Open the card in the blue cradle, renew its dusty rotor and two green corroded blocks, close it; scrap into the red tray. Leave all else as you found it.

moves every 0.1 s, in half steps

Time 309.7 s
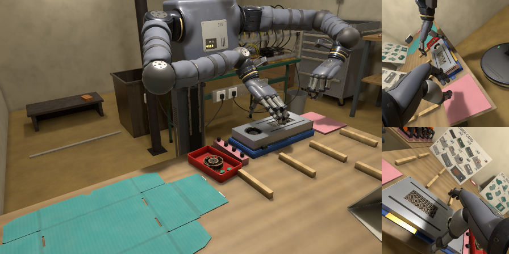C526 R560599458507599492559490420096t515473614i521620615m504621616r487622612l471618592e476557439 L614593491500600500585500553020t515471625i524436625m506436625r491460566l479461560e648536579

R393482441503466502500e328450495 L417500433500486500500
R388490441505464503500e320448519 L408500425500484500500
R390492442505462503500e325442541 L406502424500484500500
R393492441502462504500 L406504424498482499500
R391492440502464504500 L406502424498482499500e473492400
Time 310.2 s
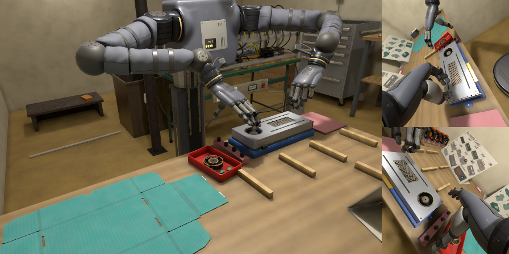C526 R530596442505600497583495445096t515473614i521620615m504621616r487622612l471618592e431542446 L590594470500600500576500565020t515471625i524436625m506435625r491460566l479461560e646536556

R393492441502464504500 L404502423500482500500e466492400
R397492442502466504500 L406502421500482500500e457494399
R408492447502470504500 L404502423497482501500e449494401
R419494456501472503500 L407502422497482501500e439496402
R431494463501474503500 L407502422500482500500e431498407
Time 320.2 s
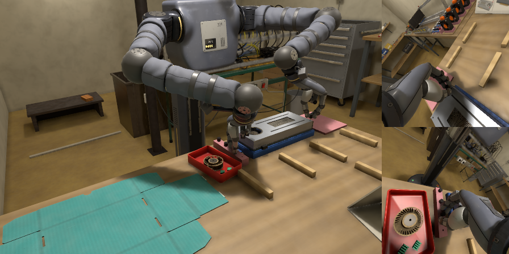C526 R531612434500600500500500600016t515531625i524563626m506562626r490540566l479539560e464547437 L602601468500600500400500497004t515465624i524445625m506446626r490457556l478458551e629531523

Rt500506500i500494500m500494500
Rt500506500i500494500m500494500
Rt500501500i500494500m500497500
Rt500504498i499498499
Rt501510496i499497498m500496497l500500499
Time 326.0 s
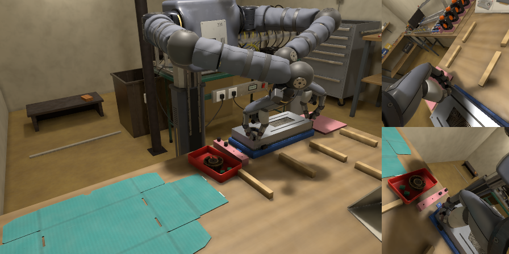C526 R547604435500600500419500559003t515537625i524555625m506555625r490543556l478542551e496536439 L602602468500600500400500497004t515464624i524445625m506446625r490457556l478458551e629532523

hold
hold
Lt501490497
hold
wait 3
L497500501
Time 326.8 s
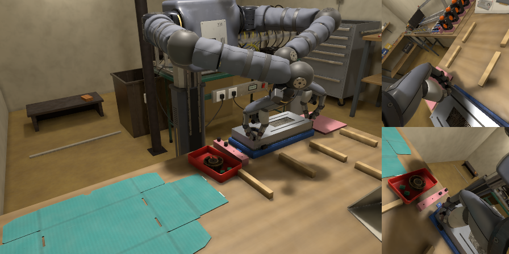C526 R547604435500600500419500559003t515537625i524555625m506555625r490543556l478542551e496536439 L602602467500600500400500497004t514465624i524446626m506446626r490457556l478458551e629532522

hold
hold
L500500500499498502500
hold
L502500501500500500500
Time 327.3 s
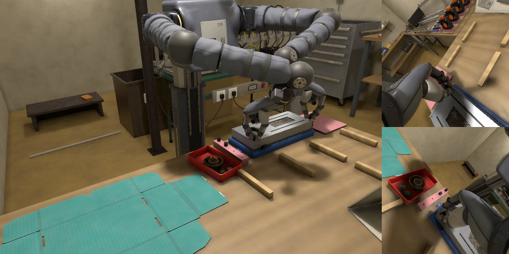C526 R547604435500600500419500559003t515537625i524555625m506555625r490543556l478542551e496536439 L601602467499600500400499496004t514465624i524446626m506446626r490457556l478458551e629532523

L501502503
L502506504
L502508501
Lt503489497i498507497m500505498
Lt503491497m500504498
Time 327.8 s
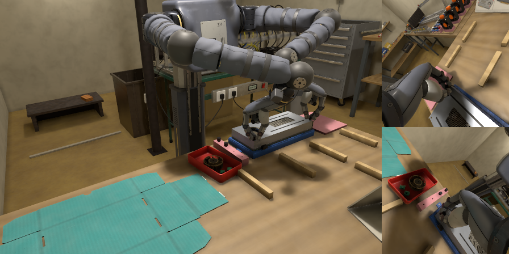C526 R547604435500600500419500559003t515537625i524555625m506555625r490543556l478542551e496536439 L602603468500600500400500496004t515465624i524446626m506446626r490457556l478458551e629532523

L499504502t503489497
Lt502487496i498508497m500505498
Ri499495499m500494498 Lt502486495m500505498
L500506500
Li498509496
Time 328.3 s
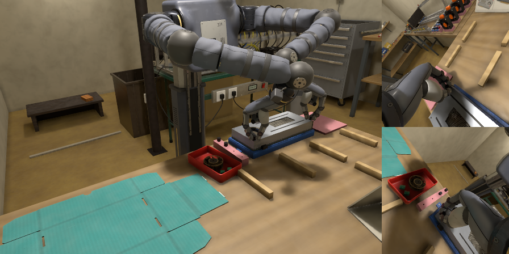C526 R547604435501600500419500559003t515537625i524555625m506555625r490543556l478542551e496536439 L602604468500600500400500496003t515464624i524445626m507446625r490457556l478458551e629533523

hold
Lt502487496i498508497m499504498
Lt502489496i498507497m500503498
Lt502489497m500503499
R497506501500524500500 L499502502500522500500t502488496i497508497m500503498
R497504501500566500500 L500502500500564500500t502490497i498507498m500502499
R497504501500594500500e454514487 L500500500500594500500t501489496i498508497m500503498e541470555
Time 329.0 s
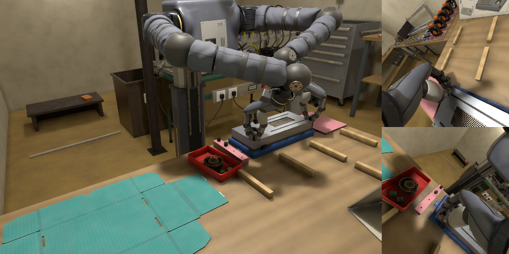C526 R547604435501600500434501575003t515537625i524555625m506555625r490543556l478542551e493538439 L602604468500600500402500517004t516465624i524445625m506447625r490457556l478458551e631531526

R499504502500602500500 L499500502500604500500t501488496m500503499
R499504502500604500500 L497502501500604500500t501487496e544474573
R499504502502604501500t502515494m499494497 L497500501500604500500i497509497
R499504502503604499500e405504492 L497500501499604502500
R498504503501606498500 L499502502499604502500e528474572
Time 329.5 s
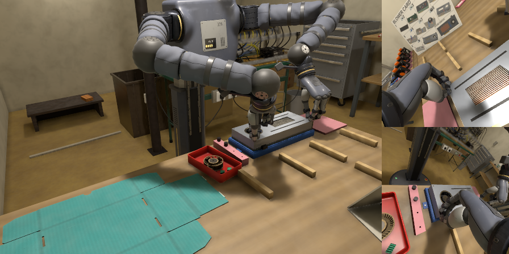C526 R547604435499600499523501597002t515537624i524555625m505554625r490543556l478542551e473539435 L602604468500600501458499591004t515464624i524445626m507446625r490457556l478458551e642525546

R500502504501596498500t502515495m500496498 L499502502499594502500
R501502503501576498500i498494498m501495498 L497502501500576500500
R501502503501562498500 L496502502500562500500e494458501
R501502503501558498500 L496502502501556503500
R501502503500550500500 L499502502501550503500
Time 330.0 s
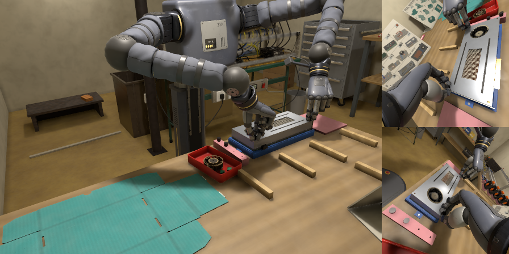C526 R547604435500600500583500556003t515537624i524554625m507555625r490543556l478542551e455537437 L602604468500600500531500595004t515464624i523445626m507446625r490457556l478458551e643514550

R501502503500542500500 L500502500500542500500e495490492
R501502503501540498500e479478503 L498500499500536500500e513538513
R501502503500540500500 L499502502500536500500t502489497i499508497
R501502503500538500500e487472501 L499502502500538500500t502487496e515568517
R499502502500540500500 L499502502502542501500e512572515
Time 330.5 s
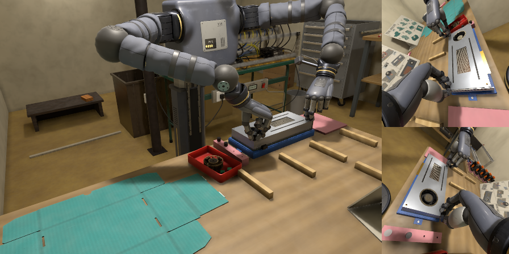C526 R546604435500600500597500522003t515537624i524555626m507555625r490543556l478542551e449532438 L602604468500600500563500578004t515465624i524446626m507446625r490457556l478458551e644522552

R499504502500548500500 L499500502502548501500e506572502
R499504502500554500500e502466501 L499500502500554500500
R499504502500554500500e504478500 L499500502500556500500e492542479
R499504502502558501500m499493497 L497502501500558500500
R499504502502564501500 L497500501501562498500
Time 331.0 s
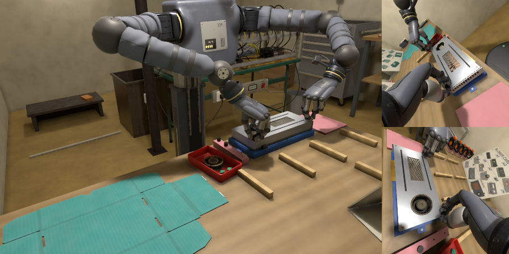C526 R546604436499600501596501472002t515537624i524555626m506555625r490543556l478542551e448526438 L602604468500600500593500538003t515465624i524446626m507446625r490457556l478458551e644536549

R499504502500566500500 L499500502501566498500
R499504502498576499500 L499502502501576498500e470510439
R499504502500590500500 L499502502501590498500
R500504500500600500500e569526485 L499500502501600498500e449500416
R498502499499604502500 L499500502501604498500e445490418
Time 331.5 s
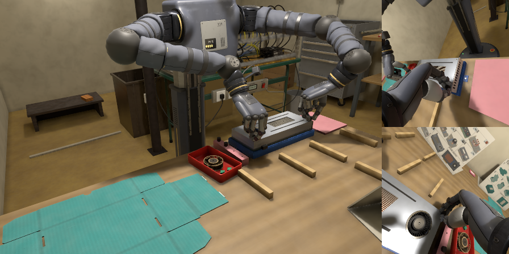C526 R547604436501600501556500417002t515537624i524555626m506555625r490543556l478542551e456533436 L602604468500600499595500469004t515465624i524446625m507446625r490457556l478458551e635539532

R498502499499606502500 L500500500501604498500e440484419
R498502499499606502500 L500500500501604498500
R498502499499606502500 L500500500499604497500e450486445
R497502501499604502500e588504506 L500500500500604496500
R496502500499580502500e574472507 L498500499502580497500
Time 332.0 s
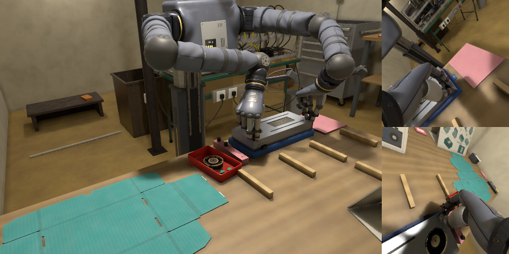C526 R547604436501600500456500410002t515537624i524555626m506554625r490543556l478542551e481539436 L602604468499600500521500402004t516465624i524446626m507447625r490457556l478458551e621535515

R496502500499540502500 L498500499501540498500
L500500500499512497500i497509496
hold
Rt501515495m500495497
Rt500507498i499497499m500498499 Lt501493498i499504498m500501499
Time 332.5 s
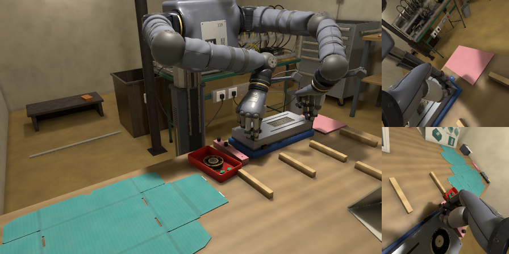C526 R547604436501600499447500415002t515537624i524555626m506554625r490543556l478542551e486536436 L602604468499600500511500401004t515465624i524446625m507447625r490457556l478458551e620534514

R496500500t499500500i500499500m500500501e504486500 L498498499t501500500i501500500m500501500
R496496500502490501500t500499500i500501500m500501500e498476499 L498496499500490500500t500502500i500499500m500499500
R496492500502476501500t500498500i500503500m500503500e490468496 L500492500500476500500t500503500i500498500m500497500
R496492500500452500500t500497499i500504499m500504499e468472494 L500492500498452499500t500504500i500497500m500496500
R498494499500422500500t500493499i500508499m500509500r500499502l500499501e443472492 L500494500498422499500t500506500i500492500m500490500r500501502l500501501
